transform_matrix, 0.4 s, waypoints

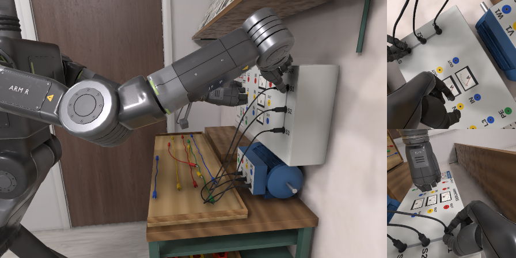R 698 -188 355, 66 33 -68, -2 91 42, 0, tips 18 37 124, 17 58 125, 6 44 65, -9 41 57, -21 41 52. L 651 -2 292, 70 69 -17, -70 71 0, 10, tips 15 -29 124, 15 -64 126, 6 -44 74, -10 -40 66, -22 -39 59. Base. Camera 415 -754 418, 11 96 -28, 99 -11 -1
right matrix: -0.751 -0.016 0.660 0.698 0.268 0.906 0.327 -0.188 -0.603 0.422 -0.677 0.355; gripper: 0.000; thumb: 0.018 0.037 0.124; index: 0.017 0.058 0.125; middle: 0.006 0.044 0.065; ring: -0.009 0.041 0.057; little: -0.021 0.041 0.052
left matrix: -0.120 -0.700 0.704 0.651 -0.122 0.714 0.689 -0.002 -0.985 -0.003 -0.171 0.292; gripper: 0.010; thumb: 0.015 -0.029 0.124; index: 0.015 -0.064 0.126; middle: 0.006 -0.044 0.074; ring: -0.010 -0.040 0.066; little: -0.022 -0.039 0.059
base: 0.000 0.000 0.000

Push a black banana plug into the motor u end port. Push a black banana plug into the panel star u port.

right matrix: -0.744 -0.007 0.668 0.698 0.275 0.908 0.317 -0.187 -0.609 0.420 -0.673 0.352; thumb: 0.020 0.072 0.105; index: 0.024 0.022 0.104; middle: 0.006 0.045 0.063; ring: -0.010 0.041 0.057; little: -0.021 0.042 0.051
left matrix: -0.123 -0.700 0.704 0.656 -0.121 0.714 0.689 -0.004 -0.985 0.000 -0.173 0.290; gripper: 0.011; index: 0.015 -0.064 0.125; middle: 0.006 -0.044 0.073; little: -0.021 -0.039 0.059
base: 0.001 0.000 0.000
